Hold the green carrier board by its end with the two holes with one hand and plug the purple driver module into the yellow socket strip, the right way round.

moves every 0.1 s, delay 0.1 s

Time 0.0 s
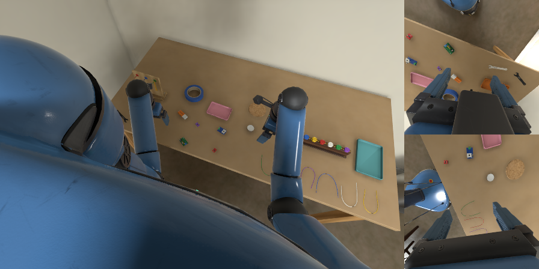C563 R563673342497599510549493587094e557642261 L447690363505600508402504519094e458653283

hold
R500502500 L500502500
R500508500e500508500 L500508500e500508500
R500513499e500515500 L500513500e500515500
R500512499e500514500 L500512500e500514500
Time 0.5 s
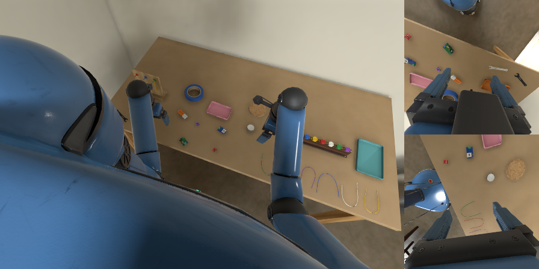C563 R563673342497599510549493587094e557642261 L447690363505600508402504519094e458653283

R500506500e500507500 L500505500e500507500
R500501500
R500499500
hold
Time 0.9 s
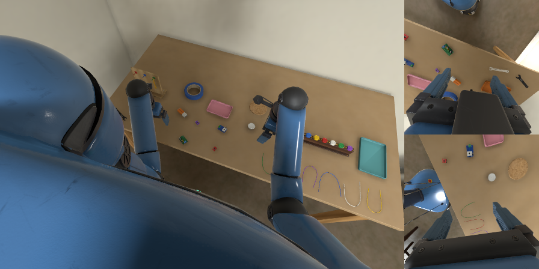C563 R563672342497599510549493587094e557642261 L447690363505600508402504519094e458653283

L500500500
hold
hold
R492505501503501503460 L502503500501507501460
R484510502505503506460 L505505500502514503460
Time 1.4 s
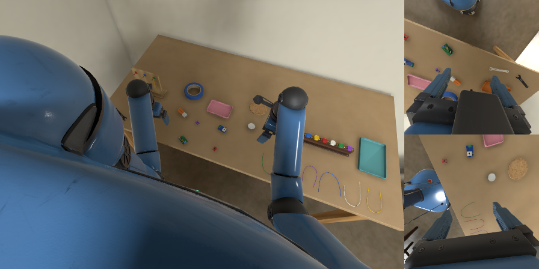C563 R561673342495599512550492586094e556642260 L448690363505600508403503523094e458653282

R477514503508504508460 L507508499503520505460
R471517505511505510500 L509510499503526506460
R462522506513506514460 L512513499504533507472
R455526507514506517473 L514515500504539509500
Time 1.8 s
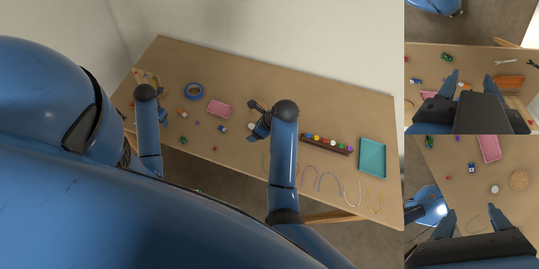C563 R548681344481594527558488581058e554647251 L452695364500599512420493559054e459653278

R453529507515507519500 L515517499503541511500
R452529507515507520500 L515517500503541512500
R452529507515506521500 L515517499502542512500
R452528507514506521500 L515516500501542512500
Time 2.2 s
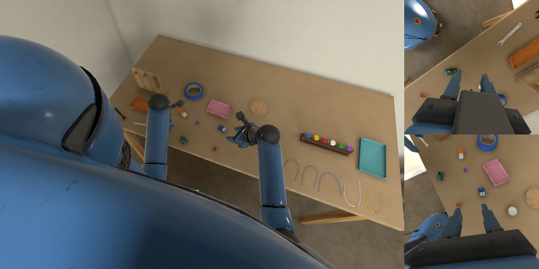C563 R527694348459577549569490572045e552651239 L459703363492598519474480594046e460654273

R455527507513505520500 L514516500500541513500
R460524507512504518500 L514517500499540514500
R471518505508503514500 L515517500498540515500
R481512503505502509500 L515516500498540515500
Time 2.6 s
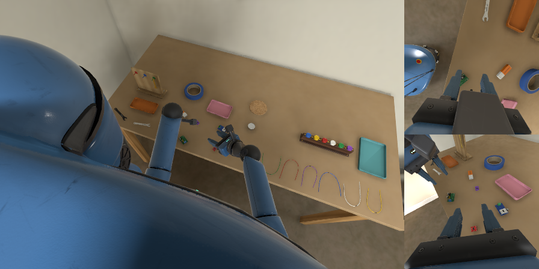C563 R510705350446556563575498566045e550651237 L465710363484596525538483591046e460654270

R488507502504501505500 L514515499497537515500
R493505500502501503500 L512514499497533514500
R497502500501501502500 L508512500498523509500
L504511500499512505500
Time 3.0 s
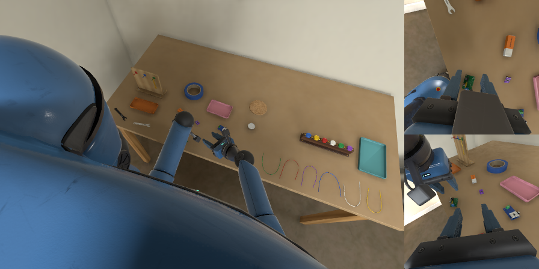C563 R506707351444550566576500565045e549651237 L470717363478593530578498562046e459654270

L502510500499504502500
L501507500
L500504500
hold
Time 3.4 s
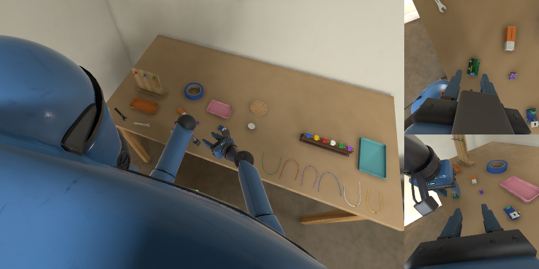C563 R506707351444550566576500565045e549651237 L471720363478593530581500559046e459654270

hold
hold
hold
L496499506
L492500512
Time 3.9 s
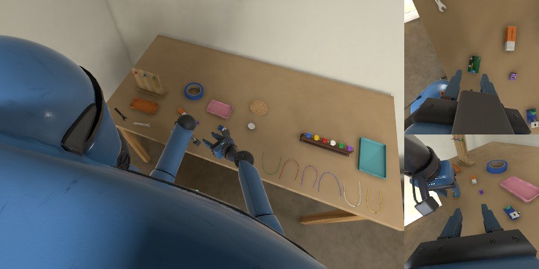C563 R506707351444550566576500565045e549651238 L470720364478593530580500559046e459654271

L489500518
L488499521
L489499518
L491499514
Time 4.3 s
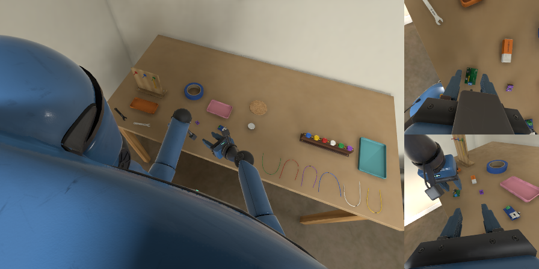C563 R506707351444550566576500565045e549651237 L465720372478593530580500559046e461653277

R500500499 L494500509
L497500505
L499499502
hold
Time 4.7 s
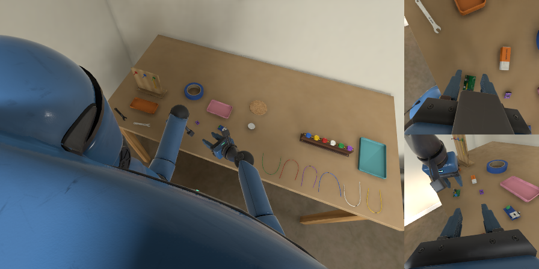C563 R506707351444550566576500565045e549651237 L463720375478593530580500559046e461653280

hold
L500500500
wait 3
L500506500500500500492
L500513500
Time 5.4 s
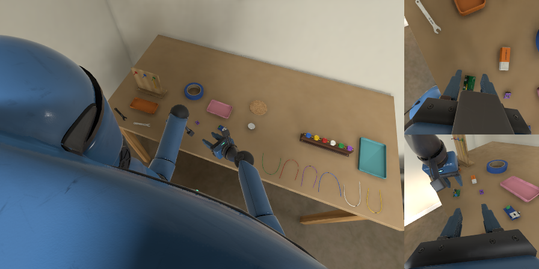C563 R506707351444550566576500565045e549651237 L463721375478593530580500559046e461653280

L500513499
L500509500
L500506500
L500504500
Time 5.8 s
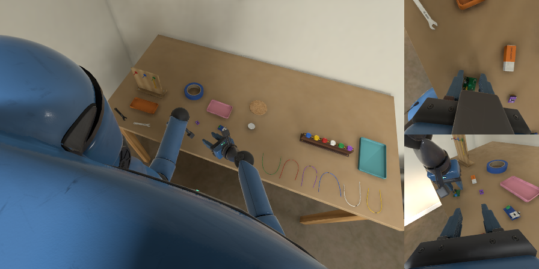C563 R506707351444550566576500565045e549651237 L463726375478593530580500559038e462653281

hold
L500501499
L500501500500500500462
L500500500
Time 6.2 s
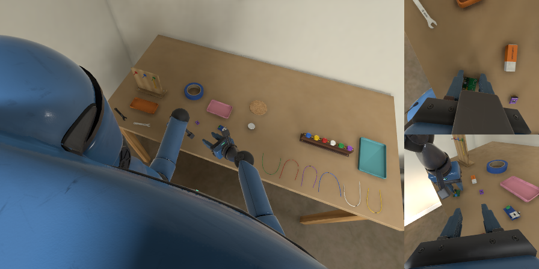C563 R506707351444550566576500565045e549651237 L463727375478593530580500559038e462653281

hold
hold
hold
hold
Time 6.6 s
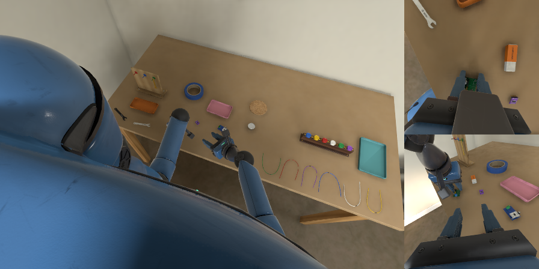C563 R506707351444550566576500565045e549651237 L463726375478593530580500559029e462653281

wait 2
L500491499500501500500
L501483499499503500500
L504485496495511502500
L507491493491521503500
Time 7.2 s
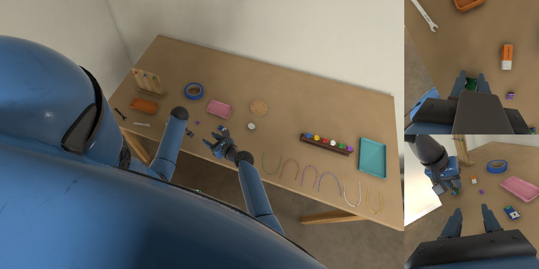C563 R506707351444550566576500565045e549651237 L464721374479593529585503553029e461653280

L511497490488531503500
L513499489486537503500
L513500488486540502500
L513500487487541501500
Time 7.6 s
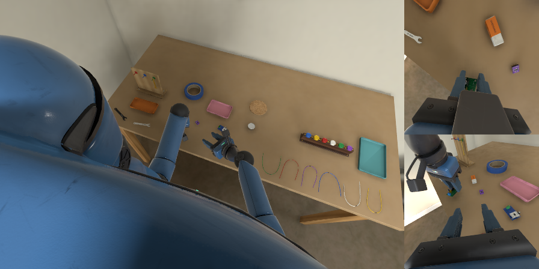C563 R506707351444550566576500565045e549651237 L469720370488597519599512500029e461653281

L513500487488541500500
L514499488489541499500
L514499488490541497500
L513500487491542496500
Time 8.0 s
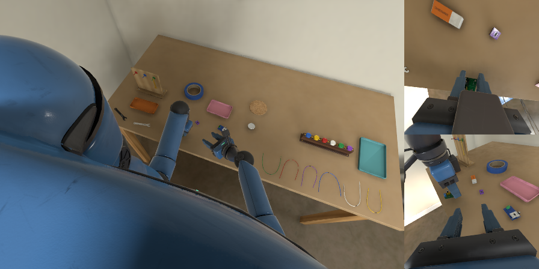C563 R506707351444550566576500565045e549651237 L476720364498600507579506439029e462653282

L513500487492542495500
L513500487493542493500
L513500488494542492500
L513500488495542491500
